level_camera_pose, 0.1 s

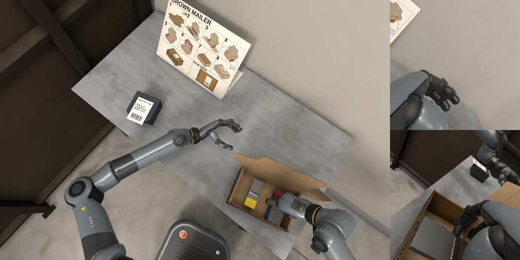R 319 896 -3, -3 100 0, -81 -2 58, 24, tips 17 19 111, 26 74 112, 6 45 64, -14 43 56. L 158 846 248, 88 18 -43, -44 2 -90, 62, tips 17 -7 124, 27 -86 124, 6 -87 124, -16 -86 121. Base. Camera 1827, 1 95 31, 100 -1 0
R580724249497600500419498558024t500500500i500500500m500500500r500500500 L539711312588518457456502410062t500500500i500500500m500500500r500500500 B500500500

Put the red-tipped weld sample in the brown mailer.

R580732253497600501419498558009t502512497i499489496 L539712312588518457456502410062
